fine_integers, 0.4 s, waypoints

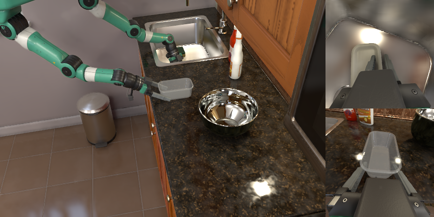R 555 180 946, 50 69 -53, 81 -59 0, 77. L 325 559 738, 57 -6 -82, -10 -99 0, 25. Base. Camera 1411 -641 1864, -56 52 -65, 71 70 -6
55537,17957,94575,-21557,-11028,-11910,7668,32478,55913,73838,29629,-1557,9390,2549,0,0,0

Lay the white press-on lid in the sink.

55506,18000,93169,-21547,-11021,-11939,6712,32519,55754,73671,29608,-1521,9336,2581,-3,-2,-3
